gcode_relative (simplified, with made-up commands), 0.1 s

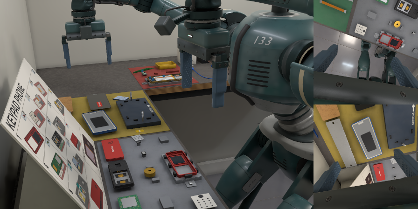R 480 -289 205, -1 1 -100, -99 16 1, 110. L 368 198 248, 0 0 -100, 0 -100 0, 110. Base. Camera 686 765 475, -35 -86 -37, -92 38 -3

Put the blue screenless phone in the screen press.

M100 (base) 6.9 0.4 0.9
